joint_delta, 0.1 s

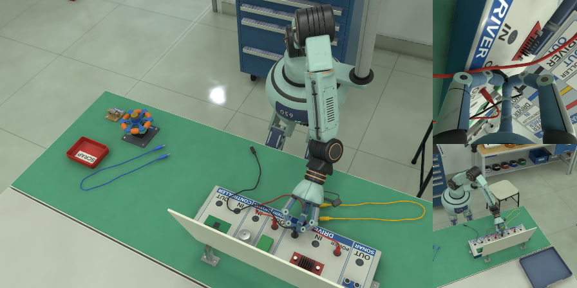R joints -29 34 108 53 -34 -34, 588 230 74, 81 -2 -59, 59 0 81, 8, tips 0 -11 131, 8 10 134, -7 9 135. Torso joints 214. Base. Camera 1199 421 1191, -54 -38 -75, -48 87 -9

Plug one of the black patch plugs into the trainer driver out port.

R504519487504510496492t500501499i489488494m511489492 B500500500
